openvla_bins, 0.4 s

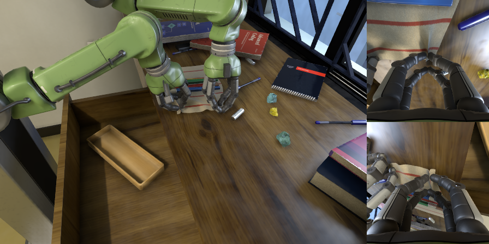R -15 -63 683, 28 44 85, -93 35 13, 0, tips 18 -4 148, 18 12 148, -18 5 148, -18 -7 148. L 104 -50 683, 3 83 56, 99 -11 11, 0, tips 18 6 148, 18 -10 148, -18 -5 148, -18 5 149. Base. Camera 1256, 0 -72 -69

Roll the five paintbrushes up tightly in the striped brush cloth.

128 128 128 128 128 128 0 128 128 128 128 128 128 128 128 128 128 128 128 127 127 127 128 128 128 0 128 128 128 128 128 128 128 128 128 128 128 128 128 128 128
